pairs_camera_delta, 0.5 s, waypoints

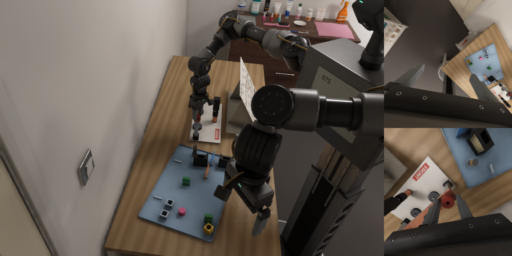R 28 -64 1593, -5 75 66, -58 52 -63, 38. L 115 191 723, -5 75 66, -46 -60 65, 110. Base. Camera 1952, 5 -75 -66

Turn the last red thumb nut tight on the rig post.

R: position x=+0 y=+0 z=+0 rotation rx=+2.6 ry=-45.6 rz=-40.3 | L: position x=+0 y=+0 z=+0 rotation rx=+0.0 ry=+0.0 rz=+0.1 | base forward=+0 left=+0 turn_left=+0.0
